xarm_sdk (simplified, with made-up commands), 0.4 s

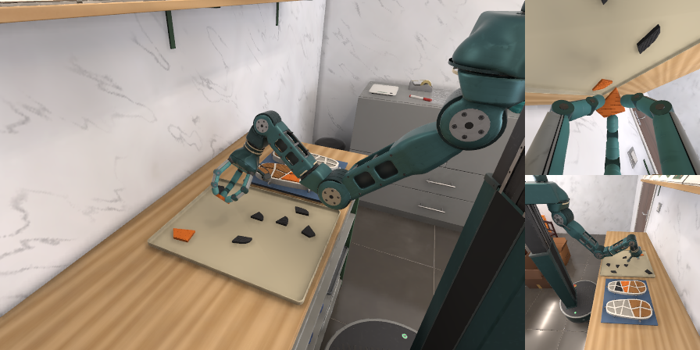R 607 -131 107, 48 60 -64, -14 77 62, 29, tips 0 -22 152, 20 11 152, -20 11 152. Base. Camera 416 602 622, 9 -85 -51, -99 -11 1
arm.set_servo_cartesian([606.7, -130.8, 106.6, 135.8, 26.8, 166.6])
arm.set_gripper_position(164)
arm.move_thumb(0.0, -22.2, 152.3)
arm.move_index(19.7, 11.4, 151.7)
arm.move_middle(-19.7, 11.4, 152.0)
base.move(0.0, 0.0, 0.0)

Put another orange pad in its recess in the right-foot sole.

arm.set_servo_cartesian([584.0, -187.4, 125.7, 112.3, 10.6, 130.6])
arm.set_gripper_position(81)
arm.move_thumb(0.0, -17.2, 150.3)
arm.move_index(14.7, 8.4, 149.7)
arm.move_middle(-14.7, 8.4, 150.0)
base.move(0.1, 0.0, 0.0)
